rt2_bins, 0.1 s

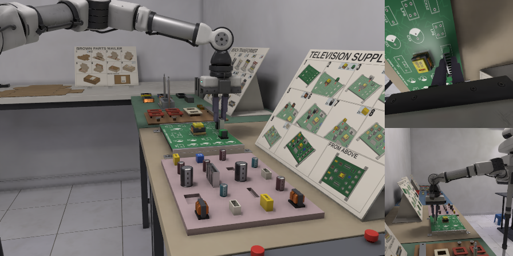R 751 311 69, -1 0 -100, 98 20 -1, 12. Base. Camera 659 -623 279, 1 97 -25, 100 -1 0

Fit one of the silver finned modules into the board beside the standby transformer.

0 128 128 128 128 128 128 255 128 128 128
